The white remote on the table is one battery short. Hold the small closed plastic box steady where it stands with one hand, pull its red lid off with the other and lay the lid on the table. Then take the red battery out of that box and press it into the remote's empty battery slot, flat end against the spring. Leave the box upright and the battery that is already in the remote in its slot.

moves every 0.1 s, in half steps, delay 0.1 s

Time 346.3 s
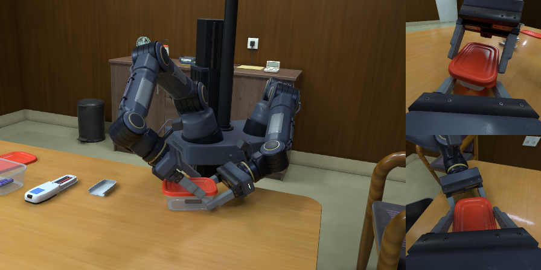C518 R502606468576564510513500401093e461535534 L502615468417541463460500592076e569566562

R500492502
R499486504
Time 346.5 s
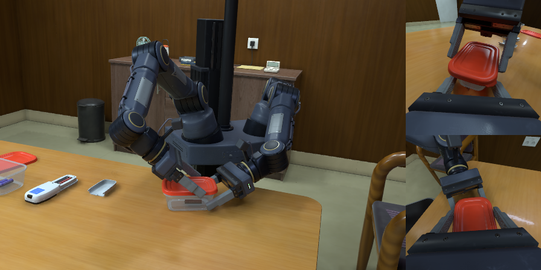C518 R502605468576564510513500401093e461535534 L502615468417541463460500592076e569566562

R497480505
R488472511
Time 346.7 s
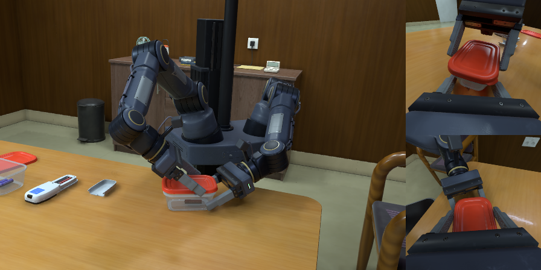C518 R502604468576564510513500401093e461534534 L502615468416541463460500592076e569566562

R479464515
R472458519
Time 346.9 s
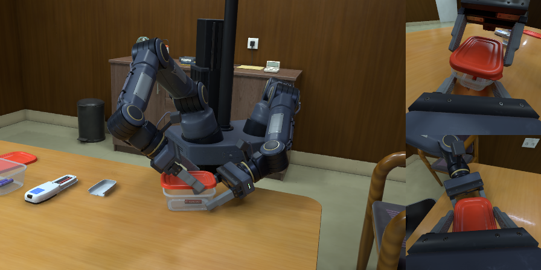C518 R500601469576564510513500401093e461533535 L502615468416541463460500592076e569566562

R472460521
R482474517
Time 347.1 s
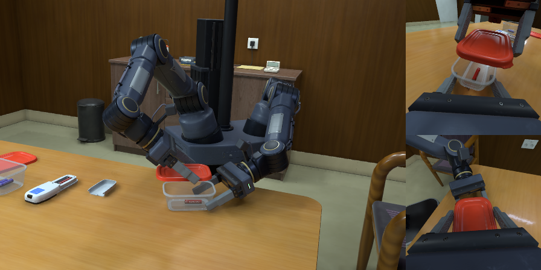C518 R497595472576564510513500401093e459529539 L502615468417541463460500592076e569566562

R494490508
hold
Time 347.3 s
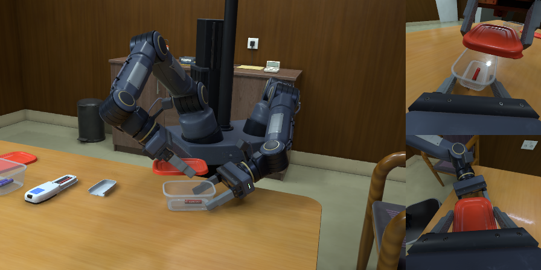C518 R496594472576564510513500401093e459528540 L502615468416541463460500592076e569566562

hold
R487500514500508500500
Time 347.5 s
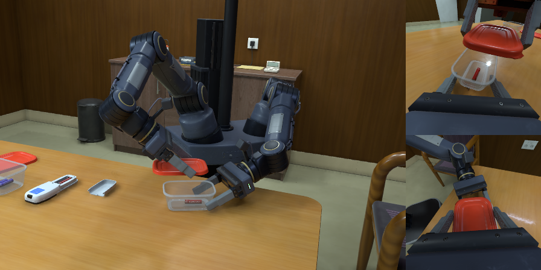C518 R496594472576564510513500401093e459528539 L502615468416541463460500592076e569566562

R472502528500518500500
R455504542500528500500
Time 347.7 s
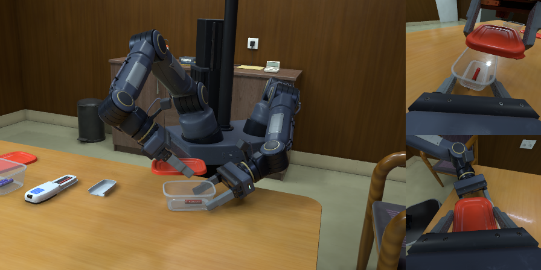C518 R494595474577564507509500400093e458527541 L502615468416541463460500592076e569566562

R446506548500534500500
R439508554500538500500
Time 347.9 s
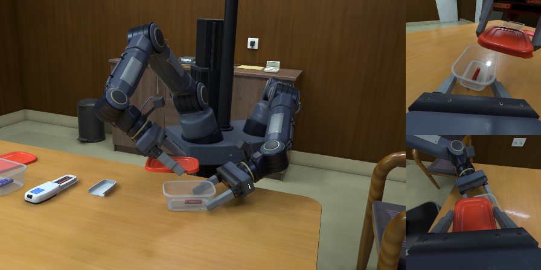C518 R489596478577564499498500400093e456523546 L502615468416541463460500592076e569566562

R435510555500538502500
R434520558500536502500
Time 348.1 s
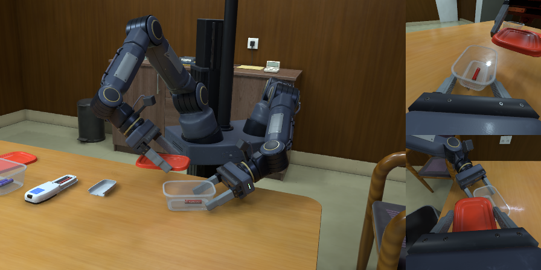C518 R482597484576564487484500401093e454517554 L502615468417541463460500592076e569566562

R432532560500534500500 L500498502
R436552559500524500500
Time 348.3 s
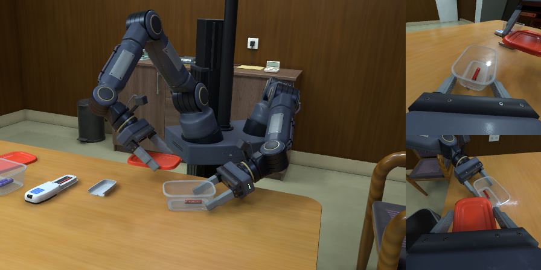C518 R475599490573564478471500404093e453513560 L502615468416541463460500592076e569566562

R445564553500514500500e470514505
R461564541e469524493
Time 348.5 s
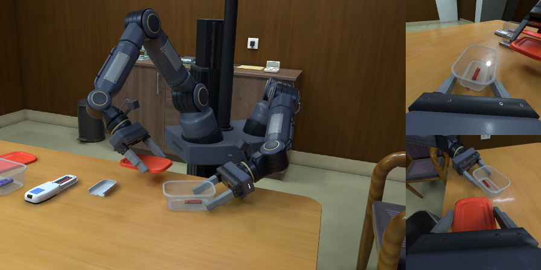C518 R469605496572564472464500407093e451512563 L502615468417541463460500592076e569566562

R474552527
R489536515
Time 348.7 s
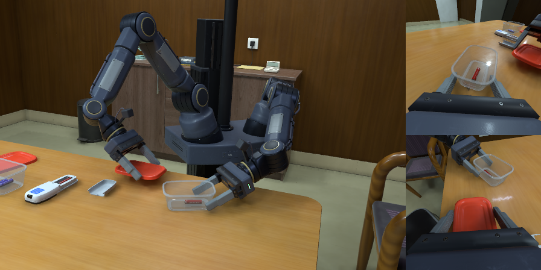C518 R465612499571564471462500408093e447515563 L502615468417541463460500591076e569566562

R496526507500500500517 L501498504500500500532
R499514504
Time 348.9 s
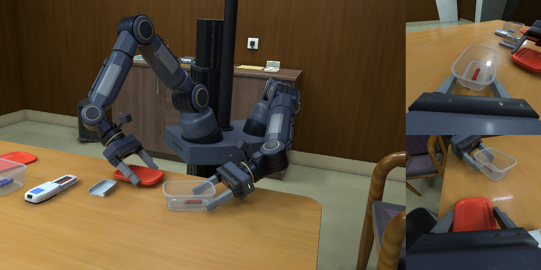C518 R464616500571564471462500407093e446517561 L502615468417541463460500591076e569566562

R500504502
hold
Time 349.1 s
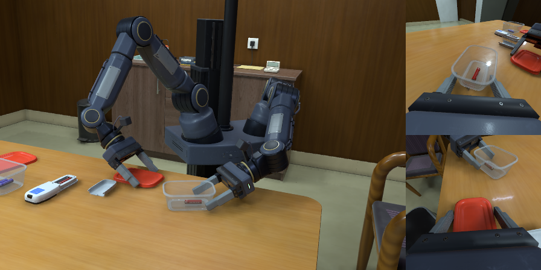C518 R464617501571564471462500407102e445518561 L502615468417541463460500591083e569566562

hold
hold
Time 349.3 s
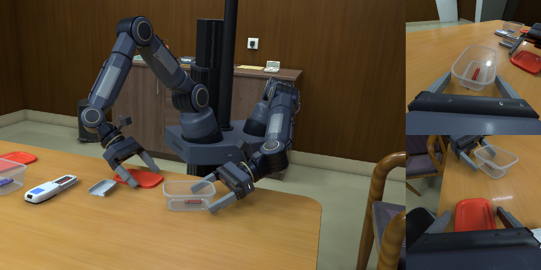C518 R463617501571564471462500408109e445518561 L502615468417541463460500592108e569566562

hold
hold
R498474500 L523492511
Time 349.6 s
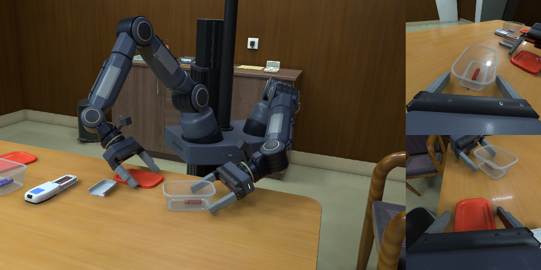C518 R463617501571564471462500408109e445518561 L502615468417541463460500592108e569566562

R498446500500498502493 L548486521
R504422491501494504500 L572472534
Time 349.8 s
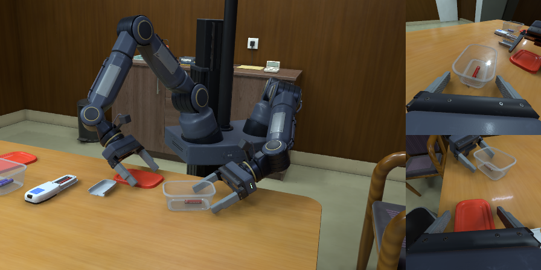C518 R463614500571564471462500407110e446517561 L505615469417541463459500591108e570564562

R515416476501488506500 L584464541
R530434454500480508500 L589450542e562420524
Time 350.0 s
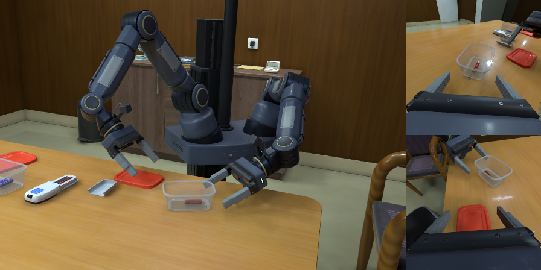C518 R464603498571566474466500406109e450512565 L515611474417541463459500591108e581552565

R542466438500474510500 L584442541e553424530
R550488428501470512493 L584432539e550428535
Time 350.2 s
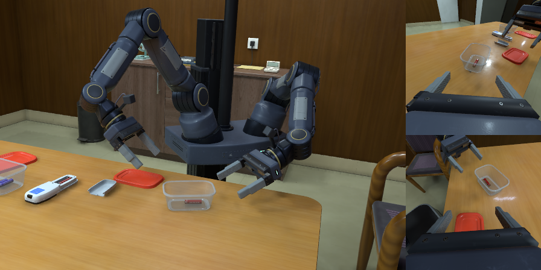C518 R467600493570568479472499404102e451512564 L522607477417541463459500591108e584548566

R555496423501468514500 L583430537
R556502420501468514493 L579430538
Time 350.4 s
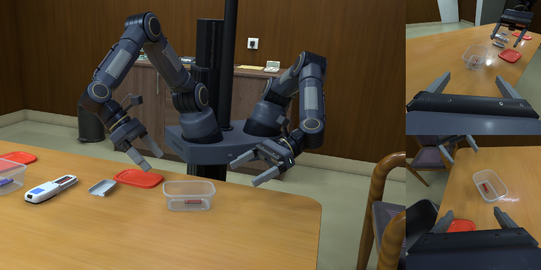C518 R472599485569571488484499401095e452515558 L531600481417541463459500591108e589540570

R556508418501468514500 L577432537
R547510433501472512493 L565444531
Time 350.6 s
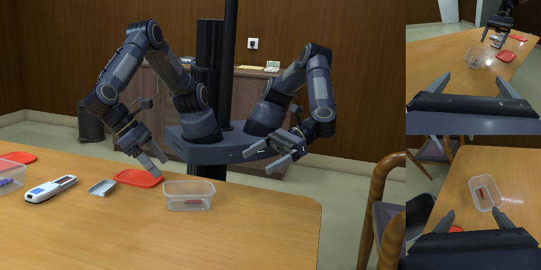C518 R478599476566575497496499400088e454520550 L539592485417541463459500591108e594533575

R537506450500478510500 L551456524
R520502472499488506493 L528474514
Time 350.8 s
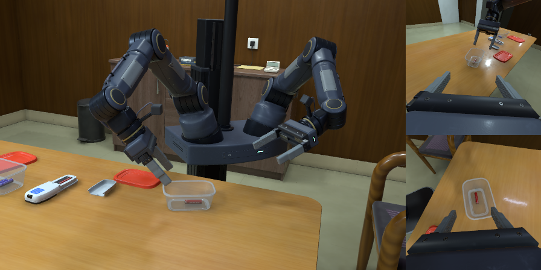C518 R484601468562578505508501400081e459529539 L546586488417541463459500591108e599527580

L510490508
R500498502498502500493
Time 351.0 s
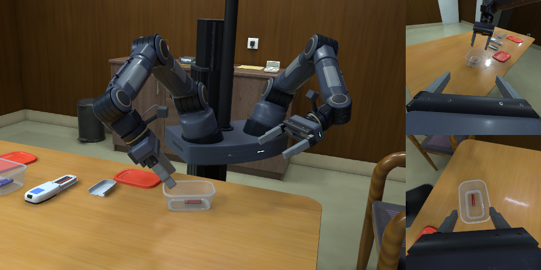C518 R484601467561579506509501400074e460530538 L548585488417541463459500591108e600526581

L500498502
R500498502500500500493
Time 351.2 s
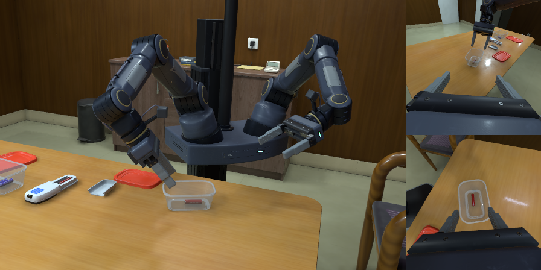C518 R484601467561579505509500400067e460530538 L548585488417541463460500591108e600526581

hold
R500498502500500500493
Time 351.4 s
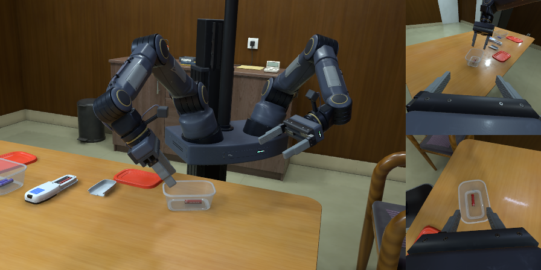C518 R485601467561579506509500400060e460530538 L548585488417541463460500591108e600526581

hold
R500498502500500500493
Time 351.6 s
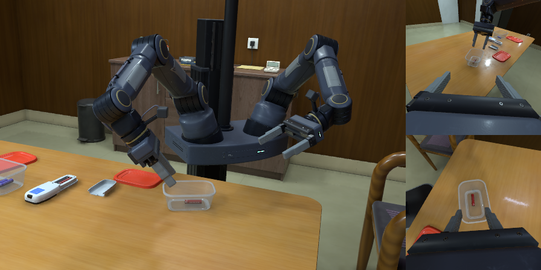C518 R484601467561579506509500400053e460530538 L548585488417541463460500591108e600526581

R500498502
R501498504500500500493
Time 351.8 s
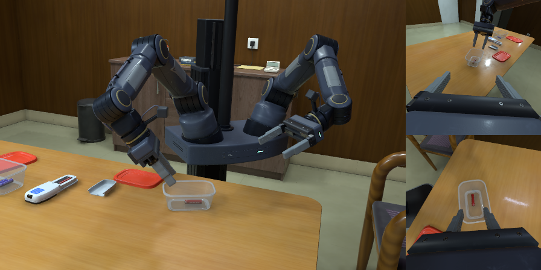C518 R484601467561579506509500400046e460530537 L548585488417541463460500592108e600526581

hold
R500498502498500500493
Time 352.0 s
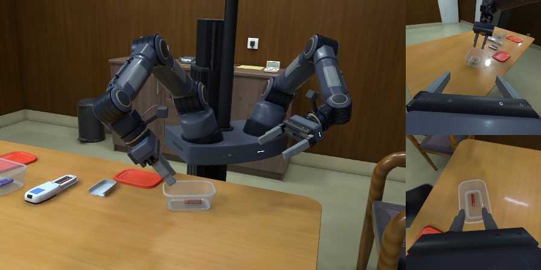C518 R484601467561579506509501400039e460530538 L548585488417541463460500592108e600526581

hold
R500498502500500500493
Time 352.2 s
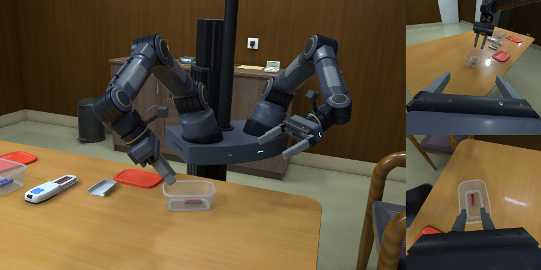C518 R484601467561579505509500400032e460530538 L548585488417541463460500592108e600526581

hold
R503500503500500500497
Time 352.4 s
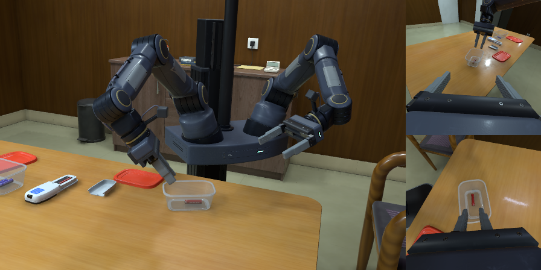C518 R484601467561579506509500400025e460530538 L548585488417541463460500592108e600526581

R516516504
R530536505
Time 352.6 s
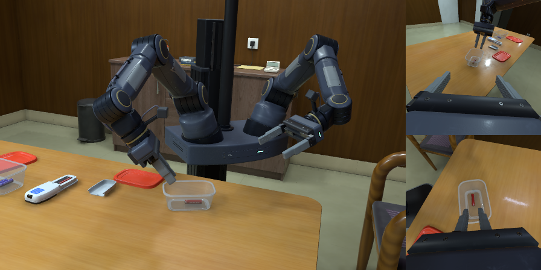C518 R485602467561579506509500400022e460530538 L548585488417541463460500592108e600526581

R541550506500502500500
R541550506
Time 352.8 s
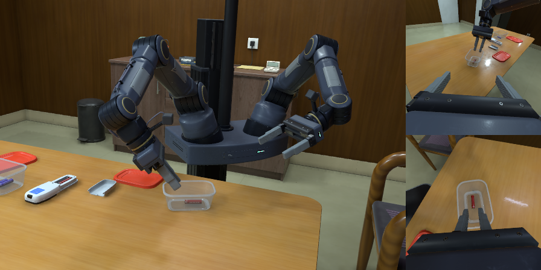C518 R489607467561579506509500400022e461531537 L548585488417541463460500591108e600526581

R532540504
R524528504
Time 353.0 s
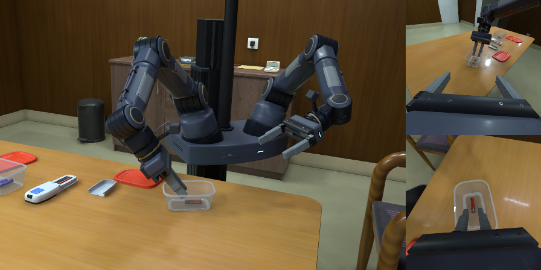C518 R493612468561579505508500400022e462531536 L548585488417541463460500591108e600526581

R517518504
R513514503
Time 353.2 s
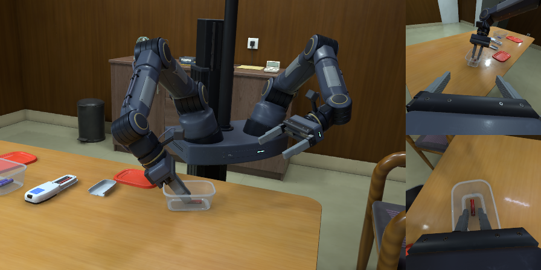C518 R495615468561579505508500400022e462532535 L548585488417541463460500592108e600526581

R509508502
hold
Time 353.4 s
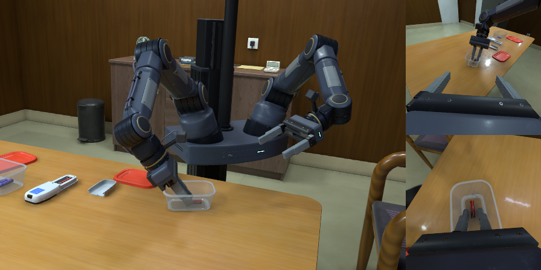C518 R496617468561579505508500400022e463533534 L548585488417541463460500591108e600526581

hold
R500498502500500500496
hold
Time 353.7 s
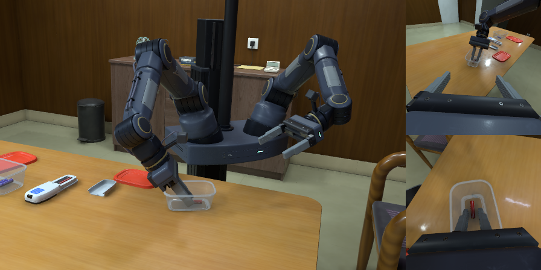C518 R496617468561579505508500400022e463533534 L548585488417541463460500591108e600526581

R500498502500500500496
R499498504500500500496
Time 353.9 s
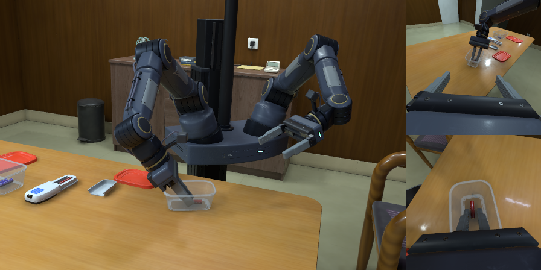C518 R496617468561579505508500400018e463533534 L548585488417541463460500591108e600526581

hold
R500498502500500500496
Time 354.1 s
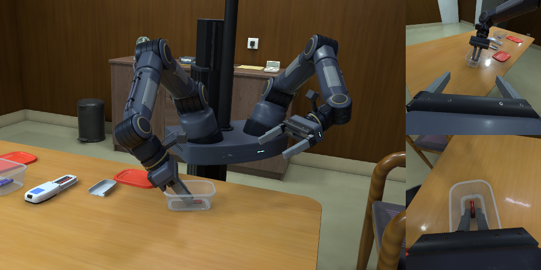C518 R496617468561579505508500400015e463533534 L548585488417541463460500591108e600526581

hold
R500498502500500500497
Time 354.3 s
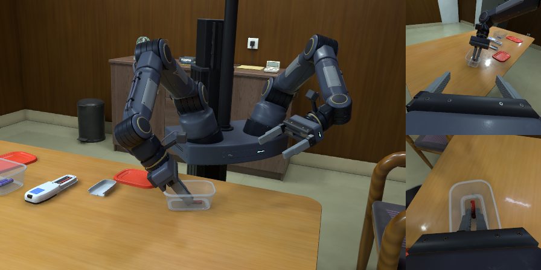C518 R496617468561579505508500400011e463533534 L548585488417541463460500591108e600526581

hold
hold
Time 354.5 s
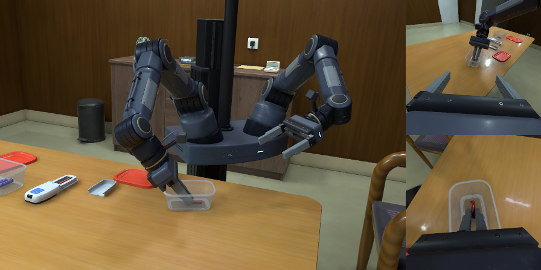C518 R496617468561579505508501400010e463533534 L548585488417541463460500592108e600526581

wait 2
R496476501
R492450500
